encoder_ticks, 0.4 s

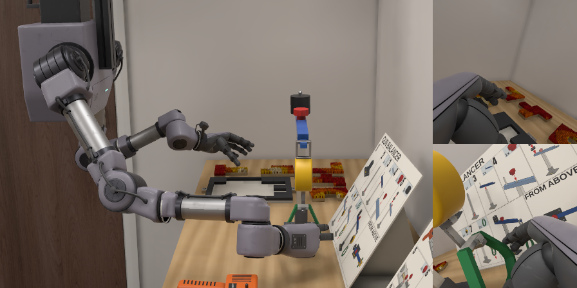R joints 28 25 61 94 -62 -2, 623 -280 79, 4 94 -33, 100 -4 0, 94, tips 15 -7 124, 26 102 125, 5 102 125, -12 42 57, -28 39 52. L joints -17 8 135 149 57 -86, 464 261 136, 81 -13 -58, -31 -93 -22, 96, tips 15 12 123, 26 -105 124, 5 -106 125, -16 -106 122, -40 -102 103. Torso joints 448. Base. Camera 534 -1784 650, -7 97 -23, 100 7 -3
2365,2336,2743,3121,1340,2021,94,15,-7,124,26,102,125,5,102,125,-12,42,57,-28,39,52,1851,2144,3581,3741,2700,1070,96,15,12,123,26,-105,124,5,-106,125,-16,-106,122,-40,-102,103,448,0,0,2048

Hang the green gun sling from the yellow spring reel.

2394,2400,2700,3175,1293,2008,96,15,-12,123,26,106,124,5,106,125,-12,40,65,-27,38,59,1850,2144,3581,3741,2700,1070,96,15,12,123,26,-105,124,5,-106,125,-16,-106,122,-40,-102,103,448,0,0,2048
